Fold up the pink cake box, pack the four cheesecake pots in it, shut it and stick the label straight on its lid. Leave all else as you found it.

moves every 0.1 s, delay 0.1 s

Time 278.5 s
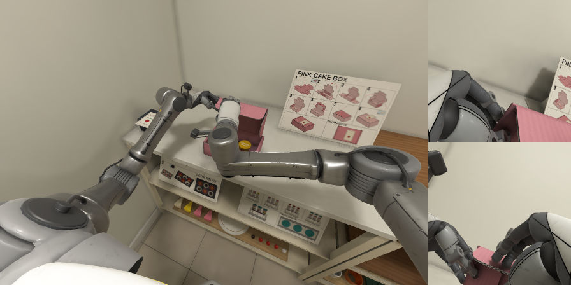C543 R507591385497566575529429564042t514522634i525579636m506581635r489583632e585574302 L506599409585550484481501402000t518454631i524440634m506435635r488434632e420619325 E525543

Rm500498500r500494499 Lt499476487r501502500
Rm500498500 Lt499476488
Rr500494499 Lt499476488
Rm500498500 L501505499500500500500t499476488
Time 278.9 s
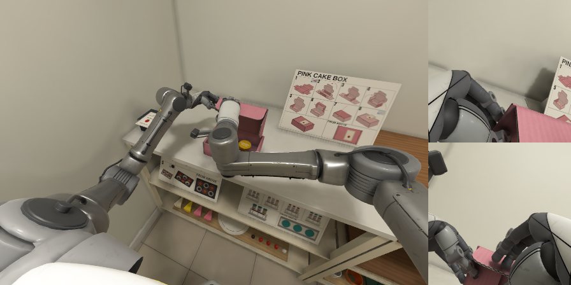C543 R507591385497566575529429564041t514522634i525579636m506579636r489581631e585574302 L506599409585550484481501402000t518454631i524440634m506435635r489434632e420619325 E525543

R500503499500501501500 L500505498502500499500t499476488r500503499
R499505498 L499505496506501497500t499476488
R498509497499501501500 L498506494511501495500t499476487r500502500
R497511495499502501500m500501500 L497507491514502493500t499475487i498514494m500509496
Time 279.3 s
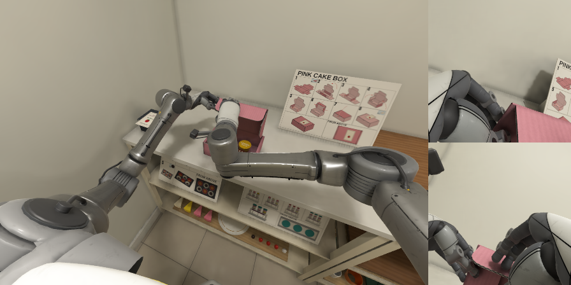C543 R507592384497566575530429564040t514522634i525579636m506577636r489579631e584575301 L506600408587548487480509402000t518454631i524440634m506436635r489435632e420623321 E525543

R496514492e494508499 L496508489516503492500t499475487
R495514490499501500500 L496508488516503493500t499476488r500502500
R494516487 L496509487517504493500t499476488i497515494
R494517485 L495509486517505493500t499476488
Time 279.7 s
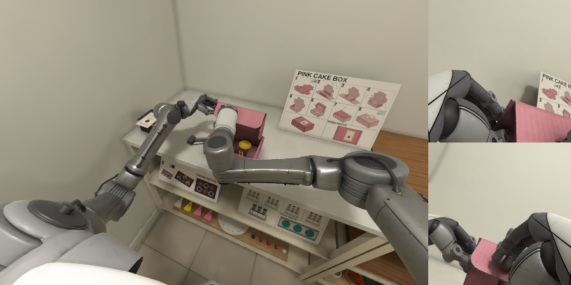C543 R505598381499568574532430564041t514522634i525579636m506578636r489578631e582579301 L504602404591541494479534408000t518453631i525439634m507436634r489436632e417629312 E525543

R494518486 L495510487517506494500t499476488i497516493
R494518487501500500500r499499500e495511498 L496510487517506496500t499476488i498517493
R495518488r499500501 L497511488517507497500t498476488
R496517490501500500500r499501501 L498510489516507497500t498476488m499508497r500502500
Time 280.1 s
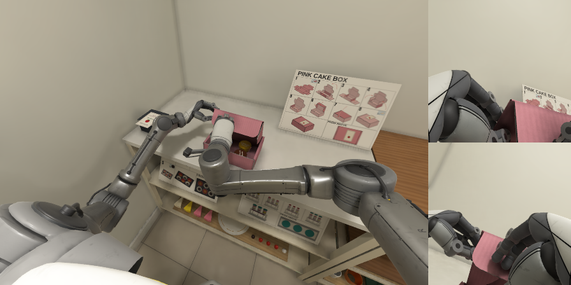C543 R502605375499567574531430564041t514522634i525579636m506578636r488576630e580584300 L502604399594535497475558422000t518453631i524438634m507437634r489436632e414631306 E525543

R497513492r500503501 L498507491513506498500t498476488
R498509495r500504501 L499505493509505499500t498476488
R499504497r501505501 L500502495t498476488r500502500
Lt498476487
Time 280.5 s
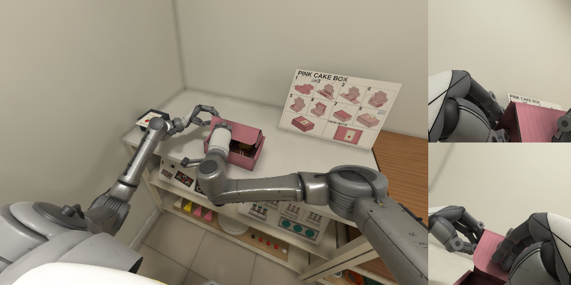C543 R501610372499567574532430564041t514522634i525579636m506578636r488575631e579587298 L501607396594533495472570435000t518453631i525438634m506437634r489437632e416633305 E525543

Rr501506501 Lt498476487
Rr500506501 Lt498475487r500502500
R501500499501500500500r500506501 L501500497501501500500t498476487i497517492m500507497
R501503499r500506501 L501502496504501500500t498476487r500503499
R501507499502500499500r500506501 L501504495508503500500t498476487
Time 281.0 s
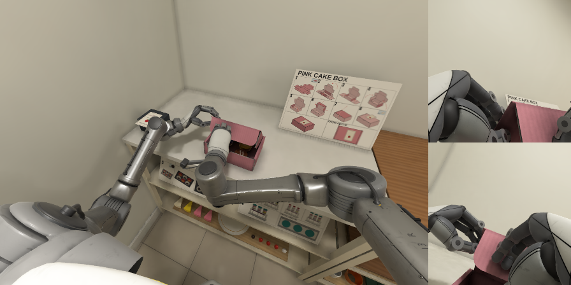C543 R501610372499567574532430564041t514522634i525579636m506578636r489578631e578588298 L501607396594533495472571436000t518453631i524438634m506437634r489438633e417633304 E525543

R501512499503500499500e498505498 L501507494512505500500t498476487
R502517499503500499500r499506501e497506498 L501510493516506500500t498476487
R502519498503500499500e497508497 L500512492518506500500t498476487r501501500
R501517498e497508497 L500513492519506501500t498476487i498518492
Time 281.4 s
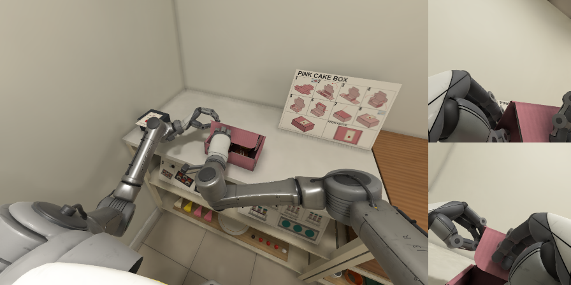C543 R501616371501564576531427561041t514522634i525579636m506578636r488579631e577591297 L501610394594533496469582453000t518453631i523438634m506438634r489439632e422634305 E525543

R500514498r500505501 L500513493519506501500t498476487m500506498
R499510498501499499500 L500513493517506501500t498476487i499519492m500505498r500500501
R500507499 L499510495514504501500t498476488i500518493m500504499r499505498
R501503499501500500500m500502500 L500508496510503501500t498476488r499504498
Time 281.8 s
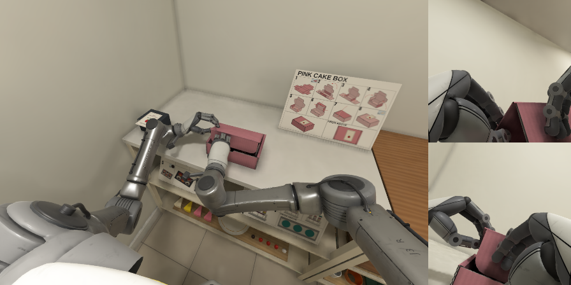C543 R501622370501563577530426560039t514522634i525579636m506576635r488580631e576594296 L500615392594534498466591478000t518453631i523437634m506438634r489439633e426634307 E525543

R501500500m500504501r500504501 L500504496t498476488r500501499
Rm500505501 Lt498476488i498519492
Rm500506501 Lt498476487r500501499
Rr501503501 Lt498476487r500502499
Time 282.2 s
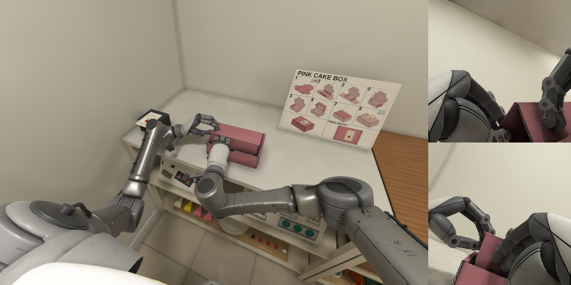C543 R501623370502563578531426560039t514522634i525579636m506576635r488580632e576594296 L500616392594534499466593484000t518453632i523437635m507438634r489441631e427634307 E525543

R501497500m500507501 Lt497476487
R502494498500498500500 Lt497476487
R503489496m501507501 Lt497476487
R505483493500497500500r500503500 Lt497476487
R506478492500496501500e516485503 Lt497476487i499520491
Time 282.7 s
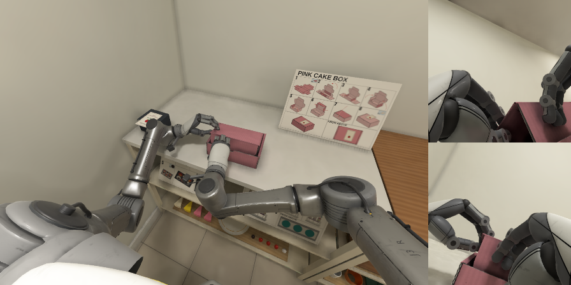C543 R501621369500563577530426561041t514522634i525579636m507580635r489579632e579593296 L500616391594535499466593484000t518453632i523437635m507438634r489441631e427634307 E525543

R506475496497496501500 Lt497476487r500501500
R506475502494497502500m499497500r500498499 Lt497475487
R507480509492498504500m499496500r500497499 Lt497475487i498519492
R508489514492500505500 Lt497475487r500499500
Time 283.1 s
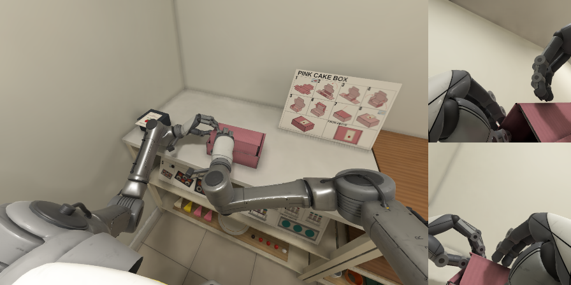C543 R503612368496567574528430565042t514522634i525579636m507582636r489582632e584587297 L500617391594535499466592484000t518454632i524437634m507439634r489441631e426634307 E525543

R508499517492500504500e506492501 Lt497475486
R508506516492500503500e504494501 Lt497475486
R506507510494500502500e503497500 Lt497475487i498518493m500502500r500504498
R503506503497500502500 Lt497475487
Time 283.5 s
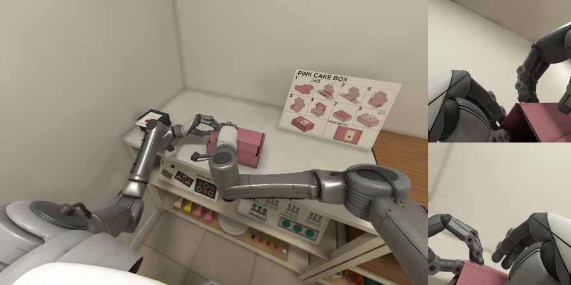C544 R506612375491576564532441574041t514522634i525579636m506579636r489580631e587584297 L500617391594535499465592484000t518454632i525438634m507439634r489441631e426634307 E525543

R502502500 Lt497475487i497518492m500502499r500502499
R501500499 Lt497475487r500501500
Lt497475487
Lt497475487
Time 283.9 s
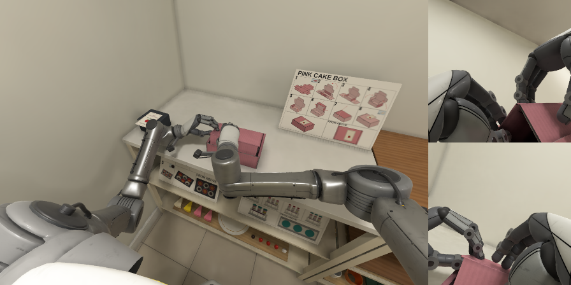C543 R506614376490577563533443575041t514522634i525579636m506579636r489580631e587585297 L500617391594535499465592484000t518454632i524438634m507439634r489442631e426634307 E525543

Lt497475487
Lt498476488
Lt498488495i499509497m500501500r500501500
Lt500501500i500500501m500499500r500499500
Li500499500
Lm500499500r500499500
Lt500499499i500500499m500499500r500499500
Lt500499499i500500499m500499500r500498500
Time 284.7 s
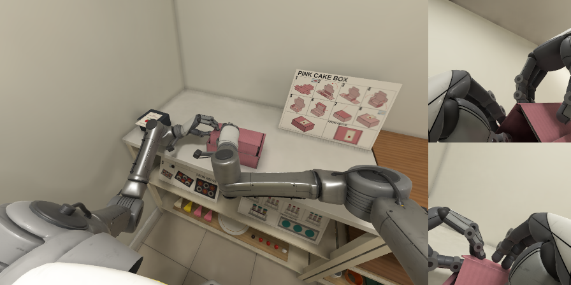C543 R507614376490577563533443575041t514522634i525579636m506579636r489580631e587585297 L500617391594535498465592484006t517458633i524435635m507437634r489440631e426634307 E525543

Lt500501499i500497500m500496500r500496500
Lt500501499i500497500m500496500
hold
Lm500500499
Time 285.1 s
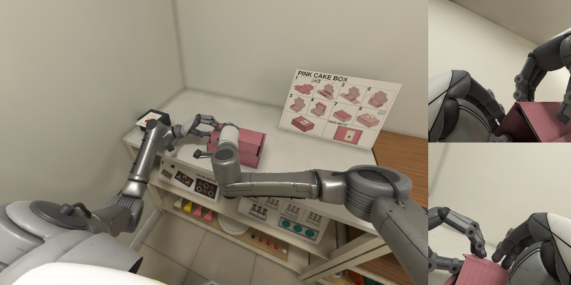C544 R507614376490577563533443575041t514522634i525579636m506579636r489580631e587585297 L500617391594535498465592484012t517460632i524432635m507433634r489436631e426634307 E525543

Li500502500m500501500
Li500503500m500501500
hold
L500498499t500498500
L497497499t500498499i500502499
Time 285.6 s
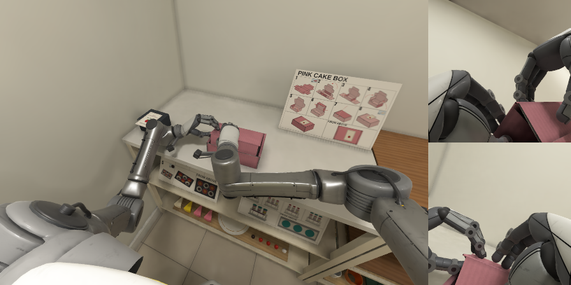C544 R507614376490577563533443575041t514522634i525579636m506579636r489580631e587585297 L500617391594535498465592484012t517461632i524433635m507433634r489436631e426634307 E525543

L491497499t501497499
Rr499499500 L484496499t501496499i500502499
L478495499
R500501498 L477492498t500500501
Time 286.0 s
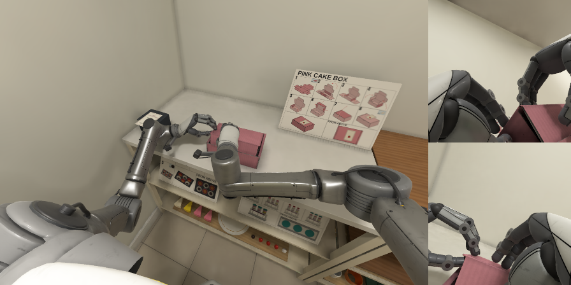C544 R506614376490577563533443575041t514522634i525579636m506579636r489580631e587585297 L496616391594535498465592484009t517459631i524435634m507433634r489436631e424634307 E525543

R500505498 L479489496t499505502i500499501r500498500
R500510496 L482484494t499507502i500497501m500499501r500495500
R499515495r500498500 L484480493t499507502m500498501
R499519495m500499499e497509497 L488478493
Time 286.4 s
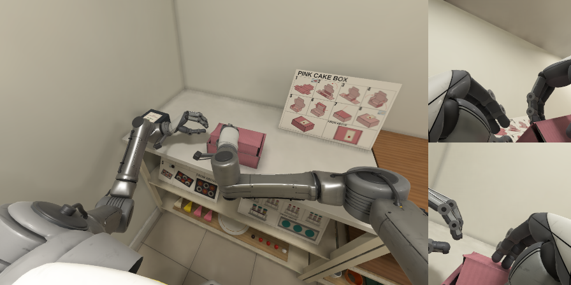C543 R506616375490577563533443575041t514522634i525579636m506580636r488580631e586587296 L486611390594535499465592484014t516463633i524433635m507433635r489433631e417632306 E525543

R499519496 L490477495t499503501i501499500
R500516497 L493478496500500500500
R500513497r501498500 L495481497
R500508497 L498487498i500499501
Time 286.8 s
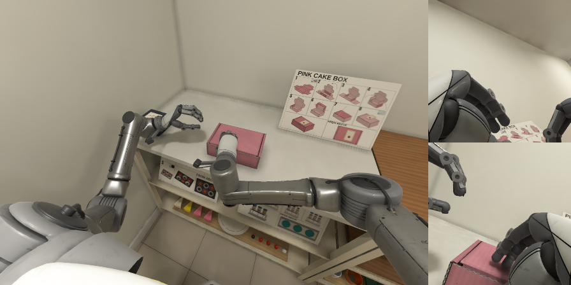C543 R506624374490577563533443575041t514522634i525579636m506578635r488580631e586591294 L482602388593536499465592484019t516467634i525432635m507432635r489431631e413631306 E525543

L500493498
R500497500r500495500
R500488500e501492504 L500499500
R500478500r499495499e502487506
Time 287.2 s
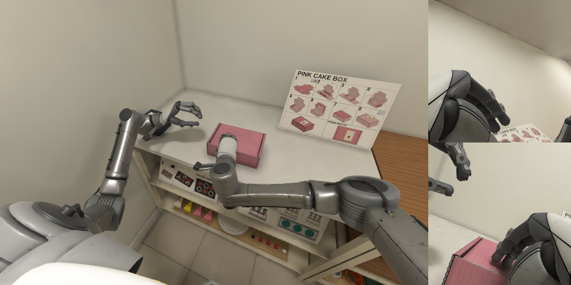C543 R506624374490577563532442575041t514522634i525579636m506579635r489579632e586590295 L481600388593536498465592484020t516467634i525431636m507432635r489431631e413630306 E525543

R500470499r499500499e503484506
R501472498r500502500
R501479498
R501488499
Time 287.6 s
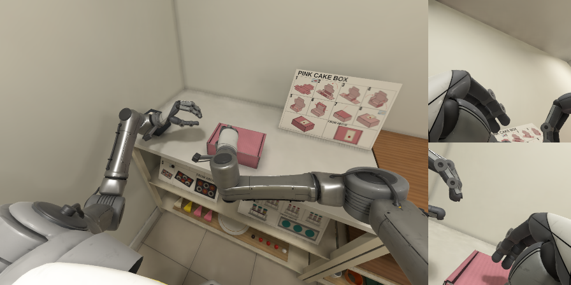C543 R506614374490577563533443575041t514522634i525579636m506579635r489578631e587585297 L481599388594535498465592484020t516467634i525431636m507432635r489431631e413630306 E525543

hold
hold
hold
R501499498 L501497498
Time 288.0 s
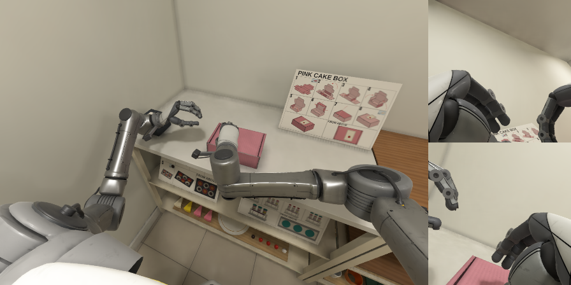C544 R506612374490577563533443575041t514522634i525579636m506579635r489579631e587584297 L481600388594535498465592484020t516467634i525431636m507432635r489431631e413630306 E525543

R504498498499499499500 L501491498
R509497499497497498500 L501484499500498501500
R516496499495494497500 L502482499499494503500
R521496498494492497500e527481495 L504486499497491505500t500501500r500499500
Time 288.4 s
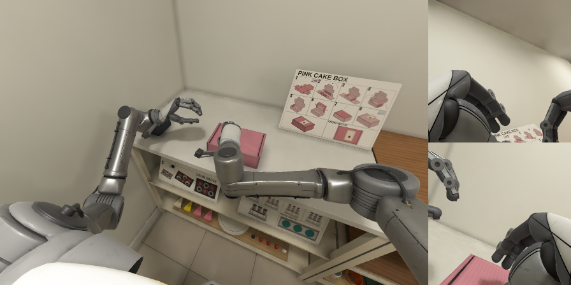C544 R509611374489580559528445579041t514522634i525579636m506579635r489579631e592582296 L482595389593537501464591482020t516467634i525431636m507432635r489431631e411629306 E525543

R524495498493492496500 L505492500496487507500e482496491
R524494499492492496500 L505498501496485508500
R523495499492491496500 L505502501496483509500
R524495499492491496500 L506503501495483509500
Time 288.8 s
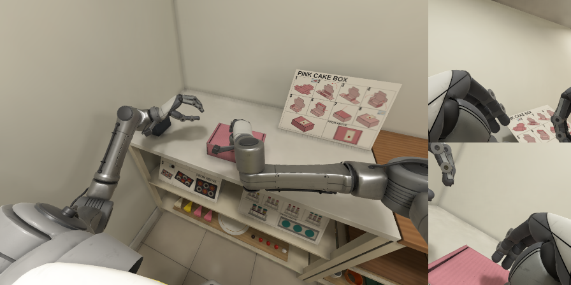C543 R518610374488586550516452586041t514522634i525579636m506579635r489579631e601575294 L483594390587547515459586470021t515468634i525431636m507432635r489430631e405628303 E525543

R525494499492491496500 L507503501496483509500
R524494499492491496500 L507502501496483509500m500499500e500504494
R523494499492492496500 L507502501496483508500e515512495
R524495499492492496500 L507502502496483508500e528517498
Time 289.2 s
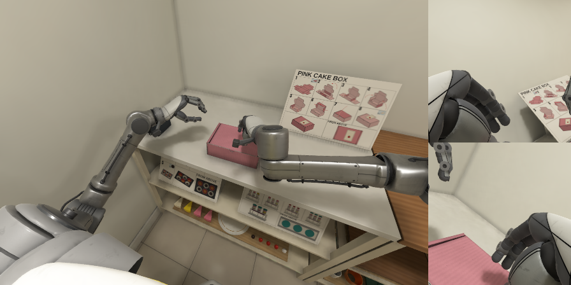C543 R529609373488592537500463593041t514522634i525579636m506579635r489579631e613562289 L485596392573560532457577452021t515468634i525431636m507431635r489430631e401629298 E525543

R524495500492492495500 L507502502496483509500e535518501
R524495499492491496500 L507503502496483509500i500499500e539517503
R523495499492491496500 L508503503495483509500
R523495499492492496500e508467493 L507503503495483509500
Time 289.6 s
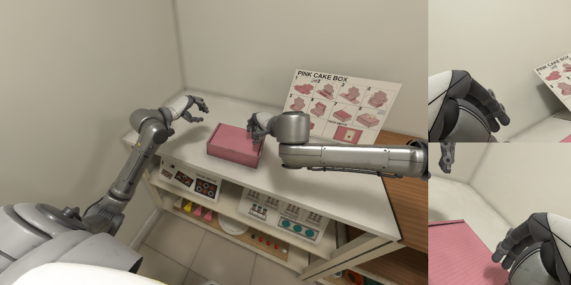C543 R538607373490597524486475596041t514522634i525579636m506579635r489579631e619550285 L487598394556571543462568438021t516468634i525430636m507431635r489430631e416636299 E525543

R523495500492492496500 L505503503496483510500
R524494499492492495500 L501503502496485509500
R523495498492491495500 L487503501497488507500
R523495499492491496500 L471504501499492505500
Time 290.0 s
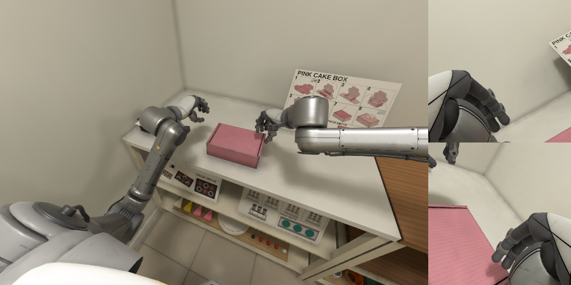C543 R548606372494599512473487595041t514522634i525579636m506579635r489579631e620536282 L485600396537579549469560427022t516468634i525430636m507431635r489430631e426638301 E525543

R522495499492492496500 L456504500500496504500
R522494500493492495500 L448504499501498503500
R522494499493492495500e486467502 L445503499
R523495499492492496500 L446503499501499502500
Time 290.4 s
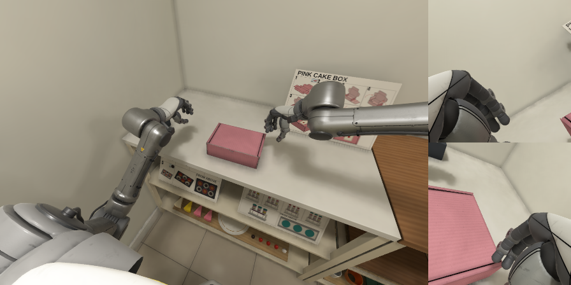C543 R558605372500600500460500592041t514522634i525579636m506579635r489579631e618523281 L465602396532580551469560426022t516468634i525430636m507431635r489430631e411636295 E525543

R523495499492492496500 L446503499502499502500
R522496499492492495500 L446504499502499502500e466490479
R519497500492492495500 L446504499501499502500
R513498502493493496500 L446503498501498502500
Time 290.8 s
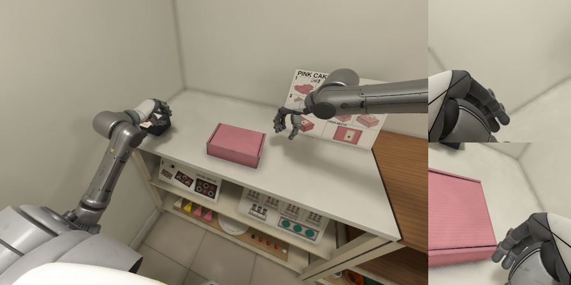C543 R568603372506599490450512586041t514522634i525579636m506579635r489579631e615519282 L441604396529580553468560427022t516468634i525430636m507431635r489430631e396631285 E525543

R499501506495495497500 L446503498502498502500
R485503510 L446503499
R476505513e477508520 L446504499501499501500e473483482
R474506514e475508520 L449503499501499502500e477483484
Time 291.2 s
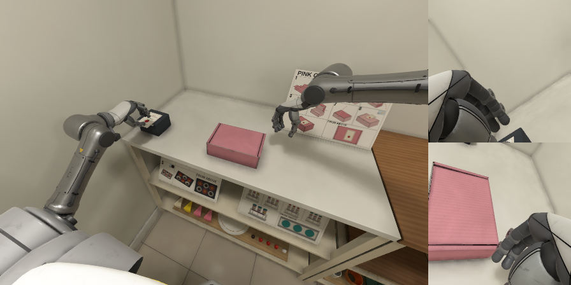C543 R565604376509598485447517583041t514522634i525579636m506579635r489579631e611521286 L421605397527579555468561427022t516468634i525430636m507431635r489430631e385626278 E525543

R478505511e480508516 L460501498501499502500
R486503507e486506511 L474500498501499501500
R494501503 L488499498
L497499499
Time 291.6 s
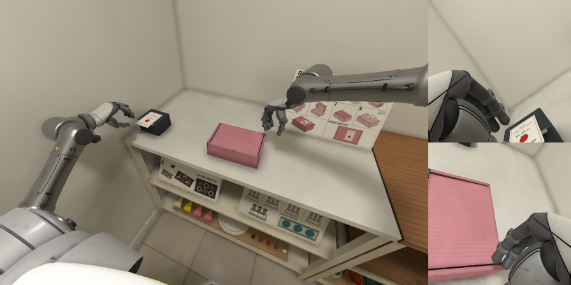C543 R557606381509598485447518583041t514522634i525579636m506579635r489579631e603523292 L406606396525579556468562428022t516468634i525430636m507431635r489430631e377619271 E525543

L500499499
R500499498500499500500
R500499498
hold
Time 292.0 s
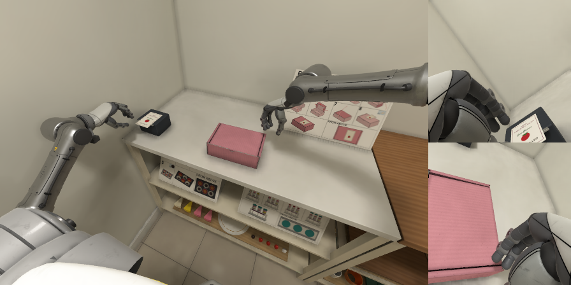C543 R556606381510598485446518582041t514522634i525579636m506579635r489579631e603524293 L406607397525579556468561428022t516468634i525430636m507431635r489430631e377619272 E525543

L501499498501500500500
L501502499503500499500
L501506500506500498500
L501512502510501495500
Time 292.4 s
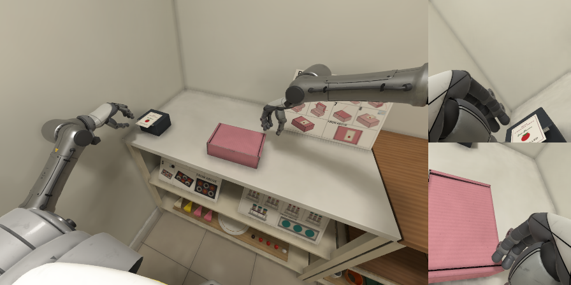C543 R557606381510598485446518582041t514522634i525579636m506579635r489579631e603524293 L406608397526576559469565431022t516468634i525430636m507431635r489430631e378621270 E525543

L502517503514501493500
L502520503517501493500
L502520503517501493500i500501500e506507490
L501520504516500493500e511510497
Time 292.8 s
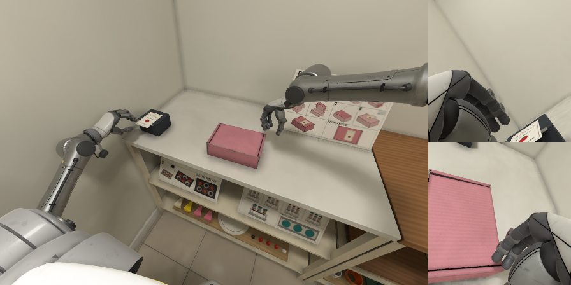C543 R557606381510598485446518582041t514522634i525579636m506579635r489579631e603524293 L407615399534558574475581448021t516468634i525430636m507431635r489430631e382626264 E525543

L502519506514500493500i500502500r500501500e526520506
L504514510510501495500t500499500i500501500m500501500e532523515
L508510513506501497500r500501500e528517519
L509506514503500499500m500501500e517508519
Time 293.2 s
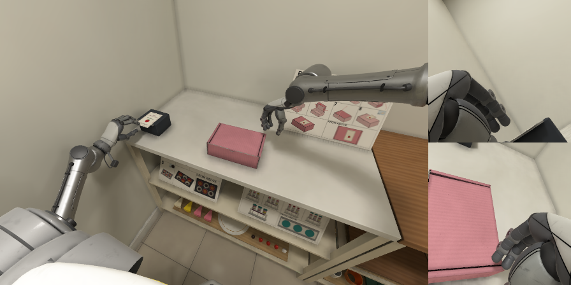C543 R557606381510598485446518582041t514522634i525579636m506579635r489579631e603524293 L408622404538543582482590461020t516467634i525432636m507431635r489431631e393634268 E525543

L508503513t500499500i500503500m500501500r500502500
R500499498 L506501512t501495500i500506499m500505500r500505500
L505500510i500507499r500505500
L504499506t501496500i500506500m500505500r500505500
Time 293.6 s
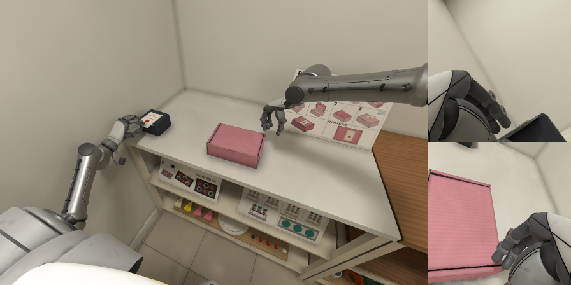C543 R556606381510598485446518582041t514522634i525579636m506579635r489579631e603524293 L411623410538542582482591462011t516463634i525437635m507435635r489435631e397635274 E525543

Lt501496500i500504500m500505500r500505500
L501499499t501496500i500505500m500505500r500505500
Lt501496500i500505500m500505500r500505500
Lt501496500i499500500m500505500r500505500
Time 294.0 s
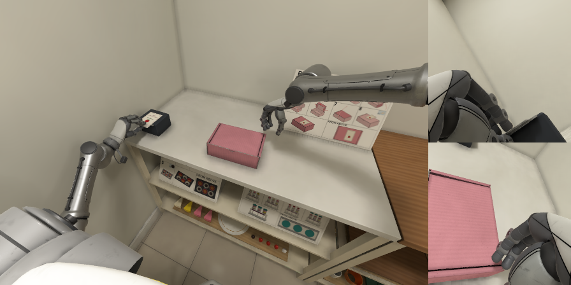C543 R556606381510598485446518582041t514522634i525579636m506579635r489579631e603524293 L412623411538542582482591462002t517459634i525442636m507441635r489441631e397635275 E525543

Lt500497499i499503499m500501499r500505500
Lt501490496i499506497m499502498r500504500
L501498500t502484494i498510496m499504497r500503499
L501494499t501483494r500504498
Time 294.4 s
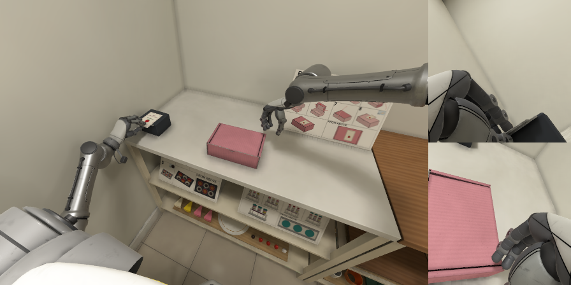C543 R556606381510598485446518582041t514522634i525579636m506579635r489579631e603524293 L411623411538542582482591462000t517458634i525443635m506442635r489445632e397635275 E525543

L501489499t501484494i498509496
L501480499t501485495
L500471498t501486495
L500460497t500487495i498509497m500504499e470478502
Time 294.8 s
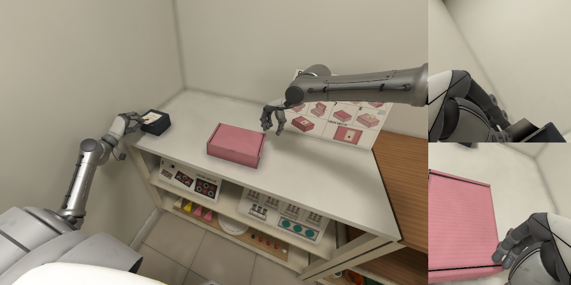C544 R556606381510598485446518582041t514522634i525579636m506579635r489579631e603524292 L412616411538543582482591461000t518455633i525444635m506442635r489448630e391631274 E525543

L500455498t500488495e465471503
L501461498t500488495m500505498e472474504
L501473498t500487495i499509496e484483505
L502485499t500487495
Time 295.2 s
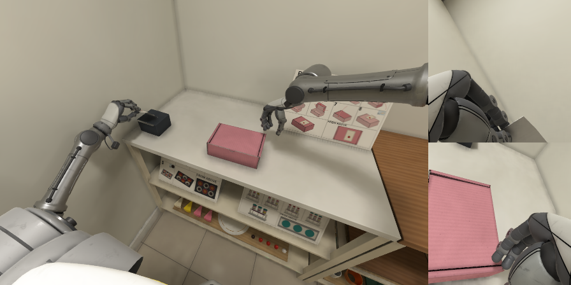C543 R557606381510598485446518582041t514522634i525579636m506579635r489579631e603524293 L412601411538543582482590461000t518456633i525444635m506443635r489448630e379621275 E525543

Lt500487495
Lt499487495
Lt499487495
L502498498t499487495
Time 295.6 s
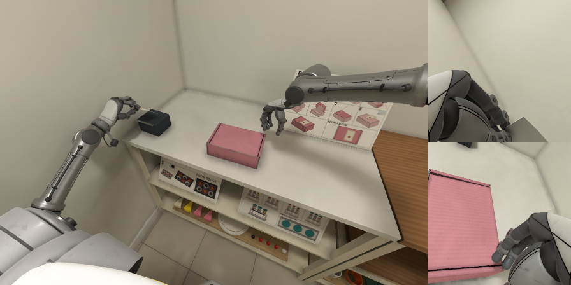C543 R556606381510598485446518582041t514522634i525579636m506579635r489579631e603524293 L412600411538542582482591462000t518456633i525445635m506443635r489448630e379621275 E525543

L509498496t499487495
L520498494t499487495
L536497491499500501500t499487495
R500500498 L548495489498500501500t499487495
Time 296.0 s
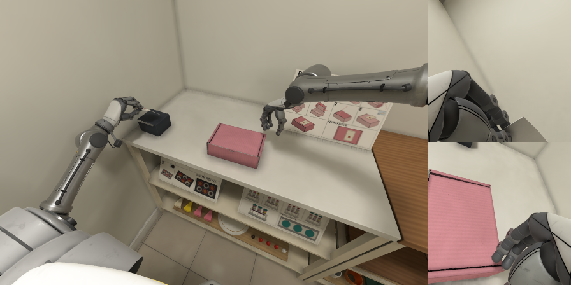C543 R557606381510598485446518582041t514522634i525579636m506579635r489579631e603524293 L420600409538543582481590461000t518456633i525445635m506443635r489448630e387628276 E525543

L554495487497499501500t499487495
R500500498 L555496486498499501500t499487495
R500500498 L554496486498499501500t499487495
L554496487498499501500t499487495e562520508
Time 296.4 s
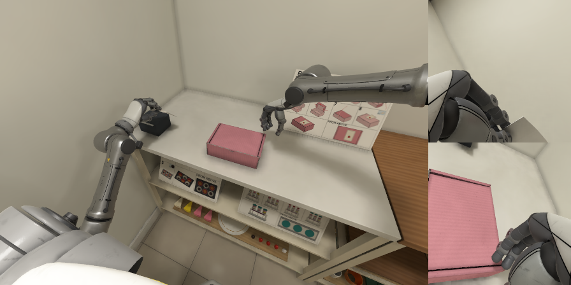C543 R556607381510598485446518582041t514522634i525579636m506579635r489579631e603524293 L439599404536547581481589458000t518456633i525445635m506443635r489448630e407640278 E525543

R499500498 L554496487498500501500t498487495
R500500498 L555496487498500501500t498487495e545509504
R500500498 L554496487498500502500t498487495e531505502
R500500498500501500500 L554495486498500501500t498487495e525503502
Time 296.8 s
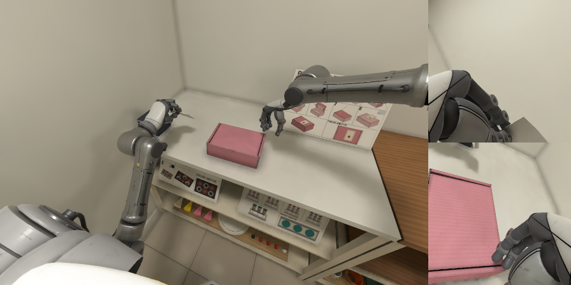C543 R556607380510598485446518582041t514522634i525579636m506579635r489579631e602524293 L462597399535550579480587454000t518456633i525445635m506443635r489448630e431647279 E525543

L554496486498499501500t498487495e522501503
R499500498 L555495486498499501500t498487495e521500505
L555496486498500501500t498487495e520499507
L555496487498500501500t498487495e519498510
